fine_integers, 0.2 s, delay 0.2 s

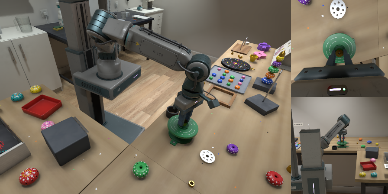R 610 -245 75, 0 0 -100, -39 -92 0, 24. Camera 675 -732 525, -35 72 -60, 88 47 6
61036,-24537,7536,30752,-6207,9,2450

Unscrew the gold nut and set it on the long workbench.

61065,-24658,7826,31331,-1417,-11,0
